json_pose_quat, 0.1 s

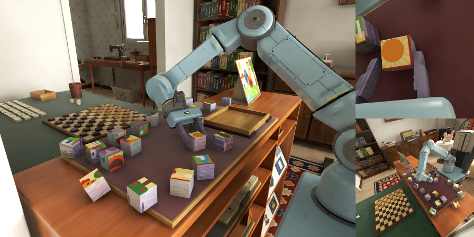R 454 168 41, -74 27 -61, 34 94 0, 52. Base. Camera 123 633 309, 58 -74 -34, -78 -62 0
{"arm": {"position": [0.454, 0.168, 0.041], "rotation": [0.433, -0.154, -0.885, -0.074], "gripper": 0.052}, "base": [0.000, 0.000, 0.000]}

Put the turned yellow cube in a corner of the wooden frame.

{"arm": {"position": [0.453, 0.170, 0.045]}}
